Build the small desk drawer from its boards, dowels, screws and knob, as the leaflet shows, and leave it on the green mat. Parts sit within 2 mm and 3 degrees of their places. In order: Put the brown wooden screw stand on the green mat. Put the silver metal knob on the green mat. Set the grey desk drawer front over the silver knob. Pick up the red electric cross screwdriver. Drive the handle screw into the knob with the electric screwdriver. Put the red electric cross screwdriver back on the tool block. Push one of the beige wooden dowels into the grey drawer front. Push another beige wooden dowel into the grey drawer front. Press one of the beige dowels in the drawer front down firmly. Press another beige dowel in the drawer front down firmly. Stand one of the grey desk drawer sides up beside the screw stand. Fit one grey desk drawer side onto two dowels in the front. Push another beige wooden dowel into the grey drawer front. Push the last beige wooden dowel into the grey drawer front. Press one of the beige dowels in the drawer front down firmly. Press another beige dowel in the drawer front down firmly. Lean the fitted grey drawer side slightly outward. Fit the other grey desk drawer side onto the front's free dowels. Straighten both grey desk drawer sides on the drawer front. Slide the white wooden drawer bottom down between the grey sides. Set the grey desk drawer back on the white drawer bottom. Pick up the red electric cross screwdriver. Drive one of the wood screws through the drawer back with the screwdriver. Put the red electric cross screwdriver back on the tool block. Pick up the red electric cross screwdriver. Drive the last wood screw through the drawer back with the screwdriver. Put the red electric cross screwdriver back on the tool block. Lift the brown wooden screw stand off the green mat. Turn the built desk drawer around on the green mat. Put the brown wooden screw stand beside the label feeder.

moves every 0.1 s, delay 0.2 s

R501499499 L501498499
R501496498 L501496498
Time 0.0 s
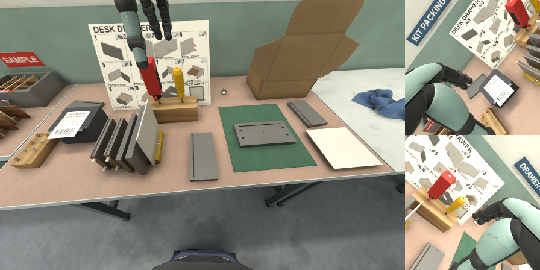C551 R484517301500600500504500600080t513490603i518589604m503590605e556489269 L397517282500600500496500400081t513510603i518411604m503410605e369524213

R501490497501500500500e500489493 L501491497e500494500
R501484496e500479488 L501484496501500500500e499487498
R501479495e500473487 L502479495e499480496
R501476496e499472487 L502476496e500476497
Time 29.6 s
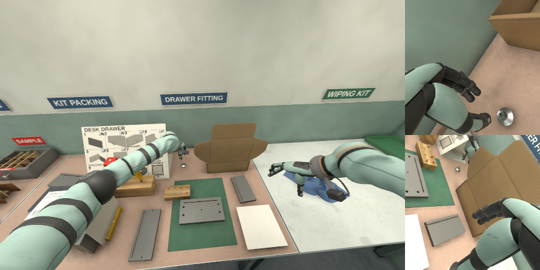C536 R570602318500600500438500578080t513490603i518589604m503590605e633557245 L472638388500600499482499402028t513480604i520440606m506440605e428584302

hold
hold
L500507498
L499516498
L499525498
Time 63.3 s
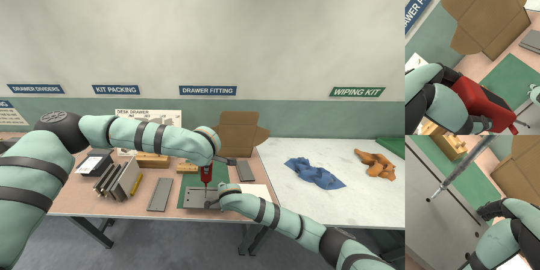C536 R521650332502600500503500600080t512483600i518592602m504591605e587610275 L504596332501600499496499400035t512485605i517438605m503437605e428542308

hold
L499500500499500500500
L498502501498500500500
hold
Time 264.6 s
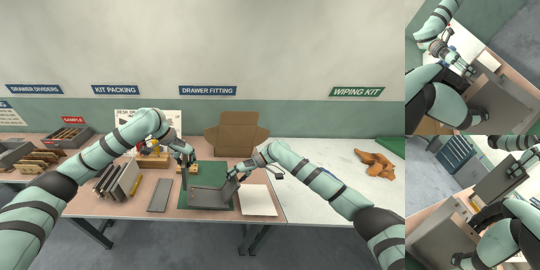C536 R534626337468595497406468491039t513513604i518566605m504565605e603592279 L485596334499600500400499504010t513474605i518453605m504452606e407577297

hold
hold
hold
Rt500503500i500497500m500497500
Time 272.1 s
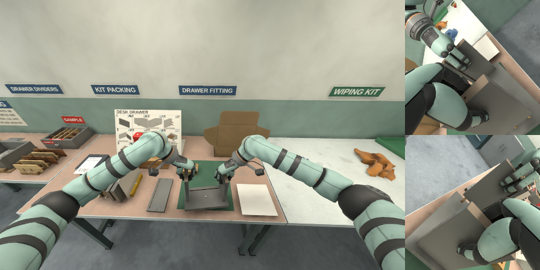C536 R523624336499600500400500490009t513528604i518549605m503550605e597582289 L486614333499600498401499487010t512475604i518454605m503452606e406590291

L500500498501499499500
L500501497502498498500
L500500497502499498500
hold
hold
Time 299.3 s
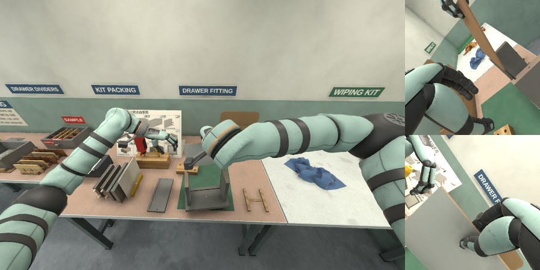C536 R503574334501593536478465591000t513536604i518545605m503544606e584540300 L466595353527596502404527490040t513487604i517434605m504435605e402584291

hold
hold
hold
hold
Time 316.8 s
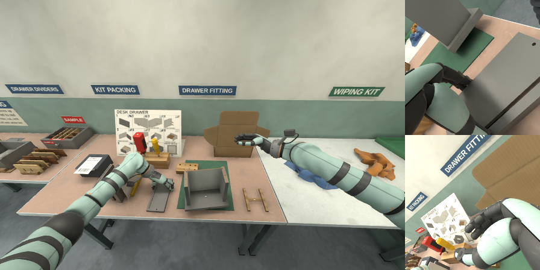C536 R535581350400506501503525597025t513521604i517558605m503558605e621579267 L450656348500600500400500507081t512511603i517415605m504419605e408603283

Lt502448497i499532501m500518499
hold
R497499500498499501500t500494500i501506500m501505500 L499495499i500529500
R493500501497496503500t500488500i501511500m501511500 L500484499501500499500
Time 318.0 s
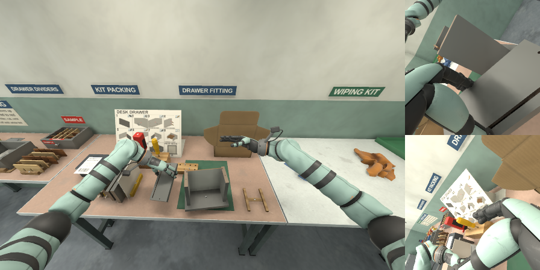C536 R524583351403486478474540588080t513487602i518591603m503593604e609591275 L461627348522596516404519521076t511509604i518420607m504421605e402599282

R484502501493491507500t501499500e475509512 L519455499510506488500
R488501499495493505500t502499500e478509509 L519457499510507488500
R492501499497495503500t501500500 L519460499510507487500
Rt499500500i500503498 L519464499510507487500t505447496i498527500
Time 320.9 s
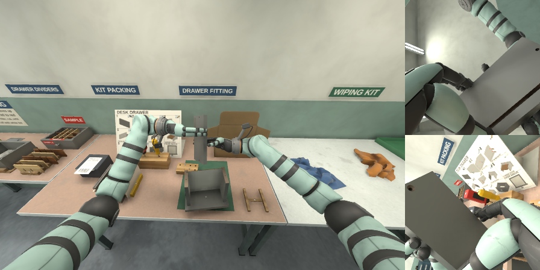C536 R500580346411476461454547576080t513483600i517592603m503596602e592594285 L498571350589530535455546576076t512509604i517420607m503422605e429600293

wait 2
R500499499t500506503i500493502m500495503
R501500500
Rt500507503i500494502m500495503
Rt500506502i500502500m500494501
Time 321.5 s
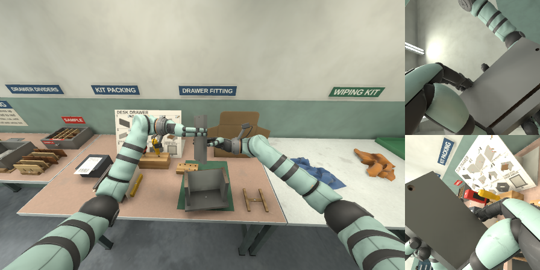C536 R500580346411476461454547576080t513484601i517590604m503595603e592594285 L498571350589530535455546576076t512509604i517420607m503422605e429600293

Rm500494500
Rt500503501m500495500
Rt500504501m500495500
Rt500506500m500494500
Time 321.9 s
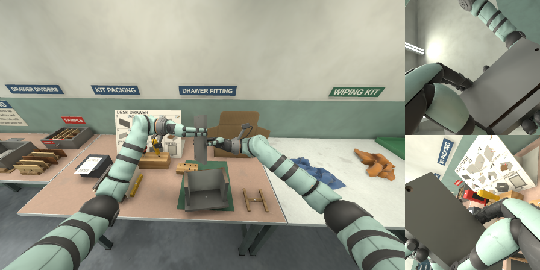C536 R500581346411475461454547576080t513492604i517587605m503587605e592594285 L498571350589530535455546576076t512509604i517420607m503422605e428600293

Rt500509502i500492502m500497500
Rt501528502i500480503m500491500
Rt502547497i499468502m500483500
Rt503553494i499466501m500481500 Lt501447496
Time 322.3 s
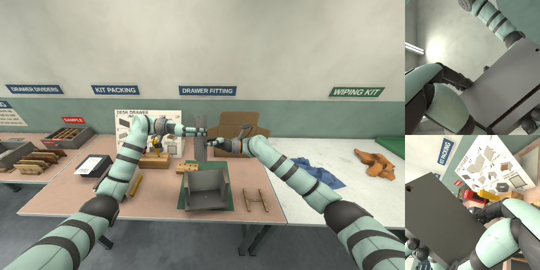C536 R500581346411476461454547576077t513495605i517585605m504584605e592594285 L498571350589530535455546576076t512509604i517420607m503422605e429600293

Rt503552492i499466499m500480499
hold
Rt503552492
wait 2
Lt500473503i500513502m501508500
Lt501500500i500499500m500501500
Lt500501500m500499500
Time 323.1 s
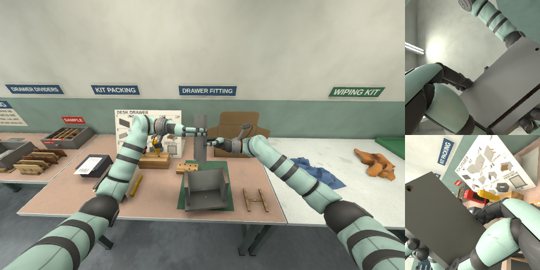C536 R500581346411475461454546576074t512497605i517583606m503584605e592594285 L498571350589530535455546576076t512509604i517420607m503422605e429600293

Lt500501500i500498500m500498500
Lt499500500i500498499m500498500
Lt499500500i500497499m500497500
Lt500505497i500487494m500488498
Lt499510494i500481490m500484495
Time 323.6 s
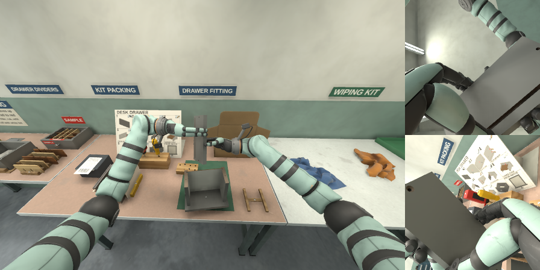C536 R500581346411475461454547576074t512497605i517583606m503584605e592594285 L498571350589530535455546576081t512513602i517418607m504419606e429600293

Lt501507495i500482490
Lt501502498i501493495
Li501500500
Lt501498501
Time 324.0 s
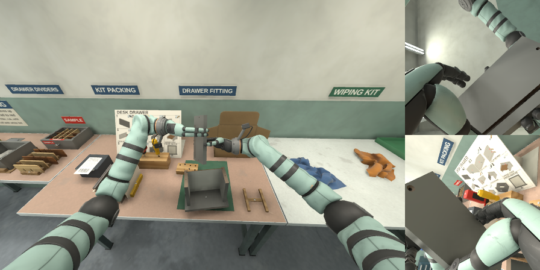C536 R500581346411476461454547576074t512497605i517583605m503584605e592594285 L498571350589530535455546576081t512520598i517403599m504405602e429600293

hold
hold
hold
Lt499500500
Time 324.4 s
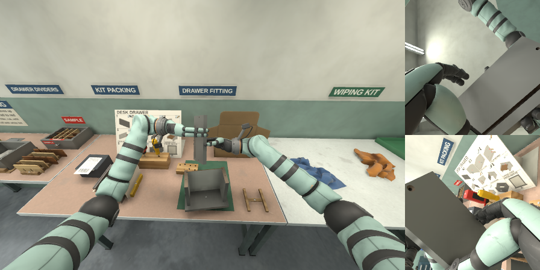C536 R500581346411476461454547576074t512497605i517583605m503584605e592594285 L498571350589530535455546576081t513518599i518403599m504403601e428600293

L494497496
L483494492499499501500
R499497498 L477496490495497503500
L476502491491495507500
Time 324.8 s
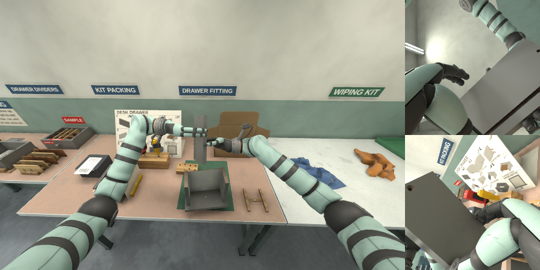C536 R500581346411475461454547576074t512497605i517583605m503584605e592594285 L495570349589530535454546576081t512518599i518403599m504403601e428600293

L479506493488493509500
L484508495487492509500
R502499499501500498500 L486509497487492510500
R504500499502499494500 L488509497487493510500
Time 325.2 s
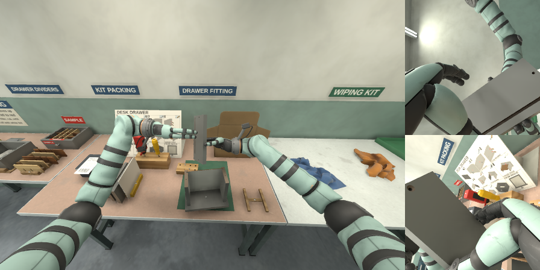C536 R500580346411476461454547576074t512497605i517583605m503584605e592594286 L486572346581545537443551564081t512518599i518403599m504403601e418601290

R505500499504498490500 L488510497487493509500
R506500499506498487500 L488510497487492509500
R507500499508498485500 L488510497487492510500
R507500498508497485500 L488509497487492510500
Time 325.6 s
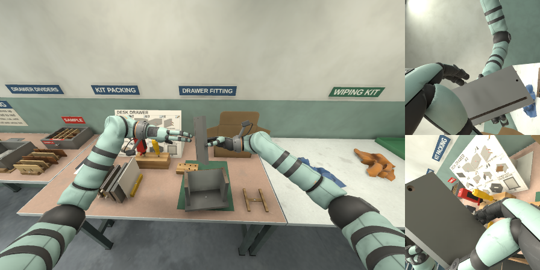C536 R501582346410487459458548577074t512497605i517583605m503584605e594590287 L480578345569563535429553546081t512518599i518403599m504403601e409599287

R507500498507497485500 L488510497486492510500
R508500498507497484500 L488510498486492510500
R507501498508497484500 L488510498487493510500
R506501498508497485500 L488510498487493510500
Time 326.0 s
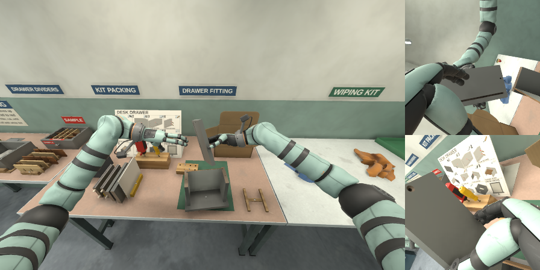C536 R504584346412513455466548581074t512497605i517583605m503584605e597581289 L474584344554579528416548525081t512518599i518403599m504403601e401594285

R506500498507497485500 L488510498487492510500
R505500497507497484500 L488510498487492510500
R504501496507497484500 L489509498488492509500
R503501495508497485500 L490509498489493508500
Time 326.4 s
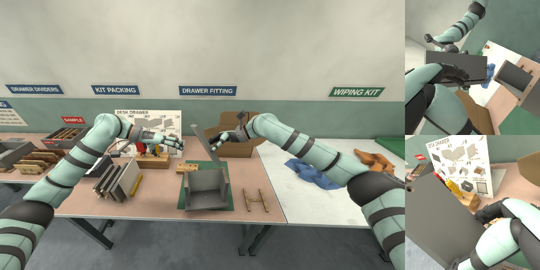C536 R507585346420538454474546585074t512497605i517583605m503584605e599572291 L468590344538591516408538506081t512518599i518403599m504403601e396588284

R503500495508497485500 L492507498491495507500
R502500495507498484500 L494504498494496505500
R500501494507498484500 L497502498497498503500
R500501493507497485500
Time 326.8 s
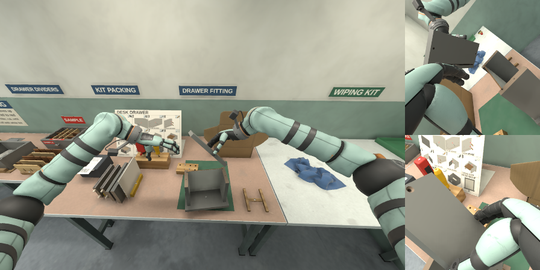C536 R509587344434561457481542589074t512497605i517583605m503584605e599564293 L463594343526596504404527492081t512518599i518403599m504403601e393583284

R499501492507497485500
R499501492508497485500 L500498499500500500500
R498501492508497484500
R497502491507497484500
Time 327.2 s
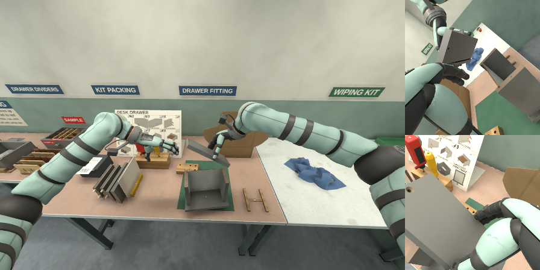C536 R509589342452579462486536592074t512497605i517583605m503584605e597556295 L463595343525597503404525491081t512518599i518403599m504403601e392582284

R496502491507497485500
R496502491507497485500
R496503490507497485500
R496504490507497485500
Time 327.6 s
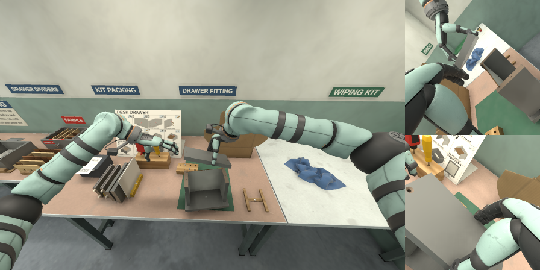C536 R509591339474592470490528596074t512497605i517583605m503584605e592549298 L462595343525597503404525490081t512518599i518403599m504403601e392582284

R497505491507497485500
R497508493507498487500t502551493m501479499
R498511494505498491500
R500514496502499496500
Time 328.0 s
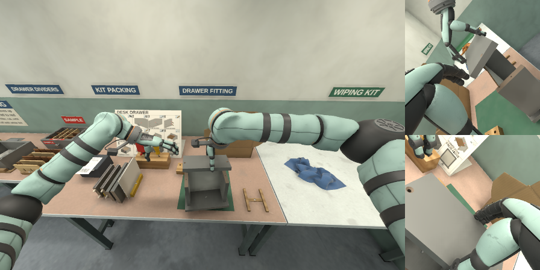C536 R508595336497598480491520598074t513497605i517583605m503584605e584543300 L462595343525597503404525490081t512518599i518403599m504403601e392582284

R501511498
R501504499500500500500
hold
hold
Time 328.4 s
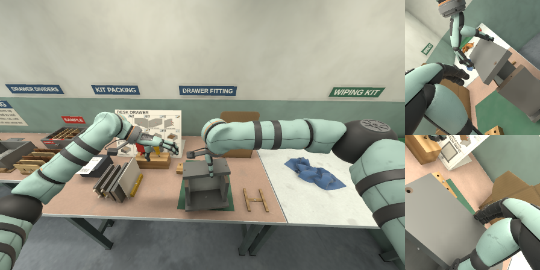C536 R507600335503598483492517598074t512497605i517583606m504584605e581544302 L462595343525597503404525490081t512518599i518403599m504403601e392582284

hold
hold
hold
R503498499 L503499499
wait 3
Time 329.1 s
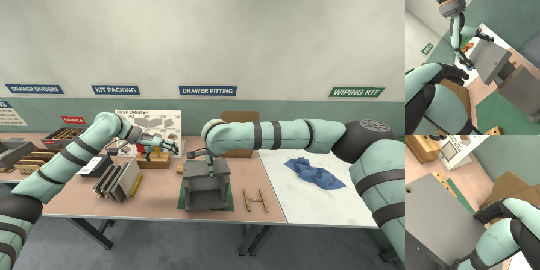C536 R508600335504598483491517598074t512497605i517583606m504584605e581544302 L463595343525597503404525490081t512518599i518403599m504403601e393582285

hold
R501506499499500501500
R501513500499500503500
R501513500 L501498499
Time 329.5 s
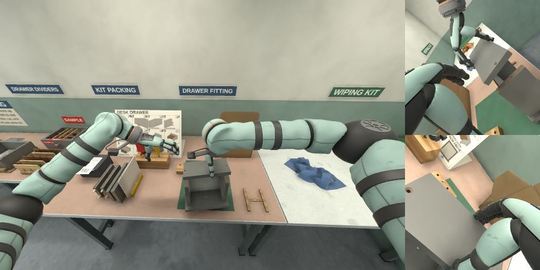C536 R508601335503598483491517598074t512497605i517583606m504584605e581544302 L463595343525597503404525490081t512518599i518403599m504403601e393582285

R501510499
R501505498
hold
R500498499
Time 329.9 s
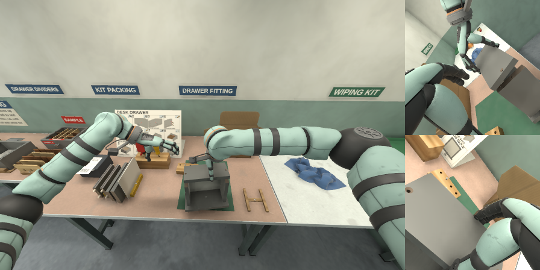C536 R508607335501598482491518598074t512497605i517583606m504584605e582549302 L463595343525597503404525490081t512518599i518403599m504403601e392582285

hold
R501499499
R501500499
R501501499
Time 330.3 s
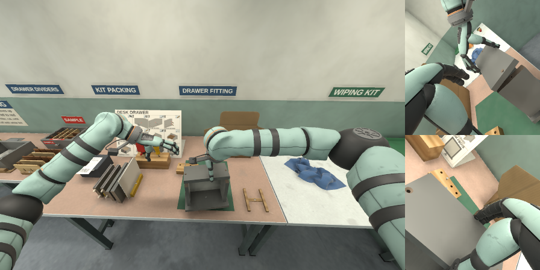C536 R508607335501598482491518598074t512497605i517583606m504584605e582549302 L463595343525597503404525490081t512518599i518403599m504403601e393582285

R501501499
R501501499
R501500498
R501499497
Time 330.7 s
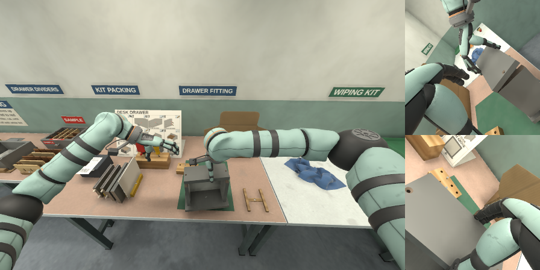C536 R508608335501598482491518598074t512497605i517583606m504584605e582550302 L463595343525597503404525490081t512518599i518403599m504403601e393582285

R501499497
R501500497
R501501497504500501500
R501501497509500502500
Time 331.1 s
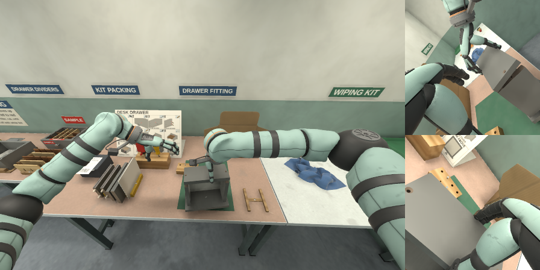C536 R508608335501598482491518598074t512497605i517583606m504584605e582550302 L463595343525597503404525490081t512518599i518403599m504403601e393582285

R501502496511500502500
R501502496511500501500
R501501498
R501501500502500500500
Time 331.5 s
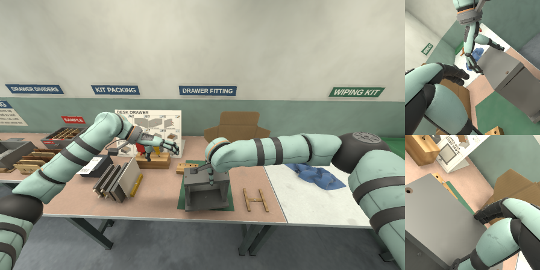C536 R508610334499600495491505599074t512497605i517583606m504584605e584552301 L463595343525597503404525491081t512518599i518403599m504403601e392582285

R501500500t504551493i500467500m499479499
hold
hold
R501499499
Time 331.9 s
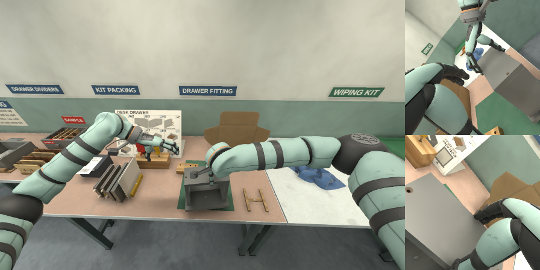C536 R508610335499600499491501600074t512497605i518583606m503584605e584553301 L463595343525597503404525491081t512518599i518403599m504403601e393582285

R501498498
hold
R501498499
hold
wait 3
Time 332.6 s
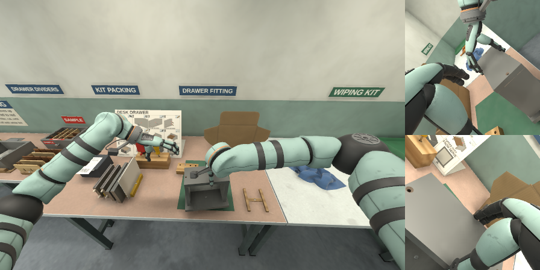C536 R508610335499600499491501600074t513497605i518583606m503583605e584553301 L463595343525597503404525490081t512518599i518403599m504403601e393582285

hold
R500499499
R500500499
R501501498
Rt502551493m501479499
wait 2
R501499499
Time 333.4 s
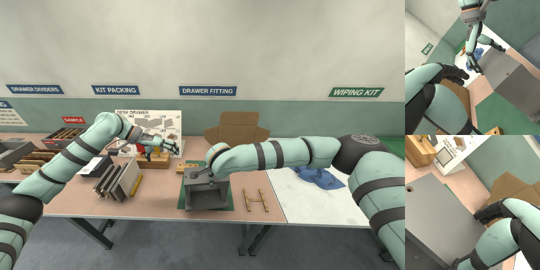C536 R508610335499600499491501600074t513497605i518583606m503584605e584553301 L463595343525597503404525491081t512518599i518403599m504403601e393582285

R501498499
hold
R501498498500499500500
hold
hold
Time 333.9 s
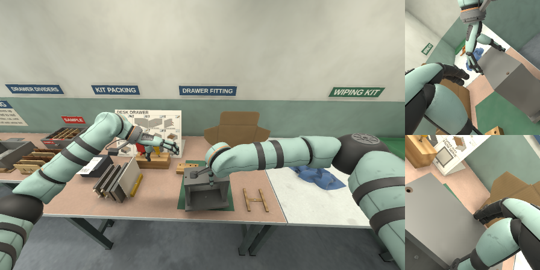C536 R508610334499600499491501600074t513497605i518583606m504584605e584553301 L463595343525597503404525490081t512518599i518403599m504403601e393582285

hold
R501498499500501500500
hold
hold
hold
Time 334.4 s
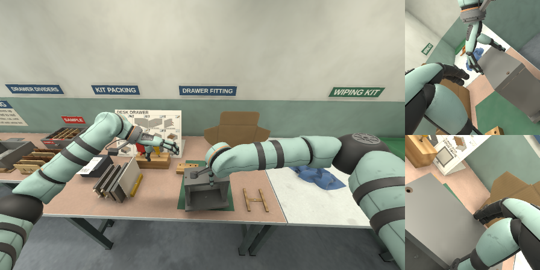C536 R508610334500600499491501600074t513497605i518583606m504584605e584552301 L463595343525597503404525490081t512518599i518403599m504403601e393582285

R501498500
R501499500
R501501499
R501502498
R501504498
R501507499
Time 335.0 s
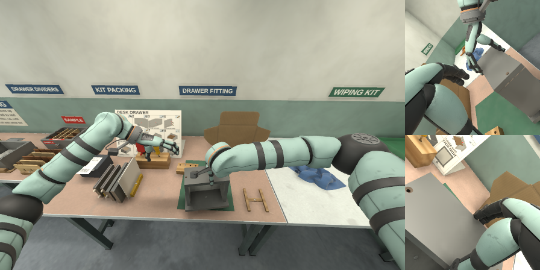C536 R508610335500600499491501600074t513497605i518583606m504584605e584553301 L463595343525597503404525490081t512518599i518403599m504403601e393582285

R501508499500500499500
R500508499500500496500
R500508499500500492500t504552492i499465499m500481499
R500508499501500490500
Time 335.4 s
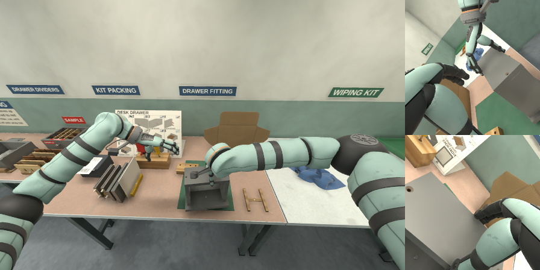C536 R508611335500600500491501600074t512497605i518583606m504584605e584553302 L463595343525597503404525491081t512518599i518403599m504403601e393582286

R500508499501500490500
R500508498501500490500
R500508498501500490500
R501507499500500494500
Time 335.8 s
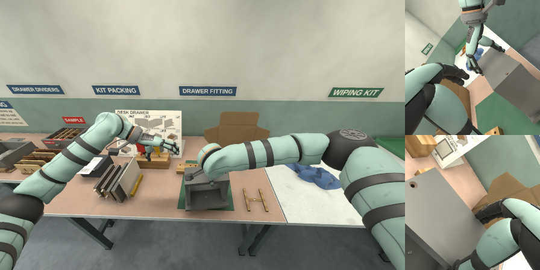C536 R508611336513599501491501600074t511496605i518583606m504584605e578551304 L463595344525597503404525491081t512518599i518403599m504403601e393582286

hold
hold
hold
L498498506499496501500t500498501i500502501m500502501
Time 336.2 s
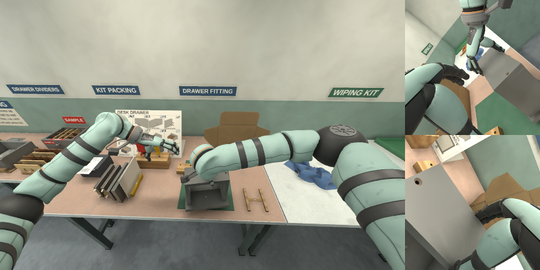C536 R508611335522598501491501600074t510496605i518583606m504584605e573549305 L463595344525597503404525491081t512518599i518403599m504403601e393582286

L494497512499491501500t500493505i500508505m500508505e501500502
L491496518498487501500t500490505i500511505m500511504
L489495522498485502500t500490504i500512504m500512503
L487495524498484503500t501489502i500510502m500510501
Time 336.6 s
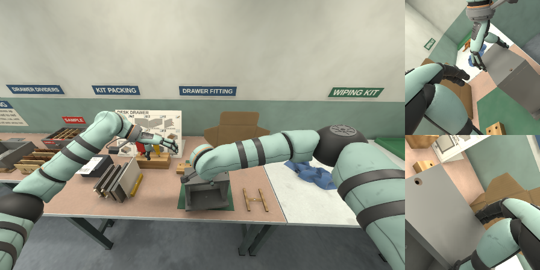C536 R508611335521598501491501600074t510496605i518583606m504584605e573549305 L461594346524597503404524484081t512516600i518405601m504405602e393582286

L487495524498483503500t501488503i499506502m500503501
L488495523498483502500t500504499i500500501m500502500
L488496523498483502500t500502500i500501500m500502500
L487495524498483503500t500497500i500501500m500501500
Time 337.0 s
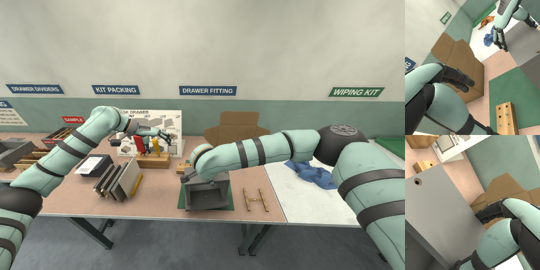C536 R508611335521598501491501600074t510496605i518583606m504584605e573549305 L456592356519598505410520460072t513503605i518418606m504417605e393578287

L487495524498483503500t501475501i499513501m500506500
L487497522499483502500t500499500i500499500m500501500
L485498521499483502500t500496500i500502500m500503500
L482501519498483503500t500510499i501495499m500498500
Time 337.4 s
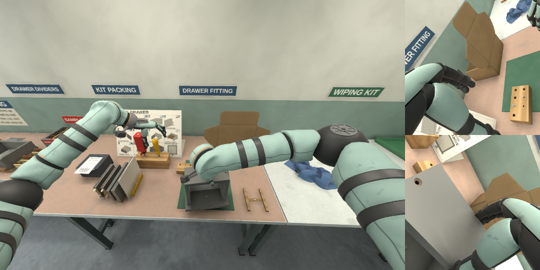C536 R508611335521598501491501600074t510496605i518583606m504584605e573549305 L449591367515599505423515438064t513497606i517422606m504420605e394574290

L481502518498483503500t500506499
L480503516498483503500i500497499
L479504515498483503500
L478505514498483502500
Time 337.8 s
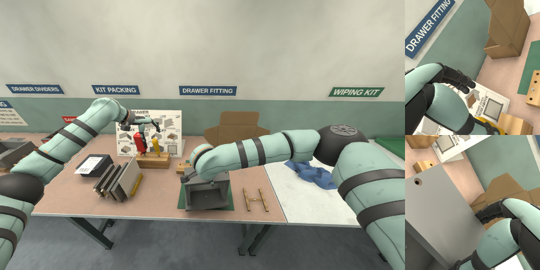C536 R508611335521598501491501600074t510496605i518583606m504584605e573549305 L441592376510599505441510420067t513499605i518421606m504420605e395571292

L478505514498483502500
L478505514498483503500
L478506514498484503500
L478506514498484503500
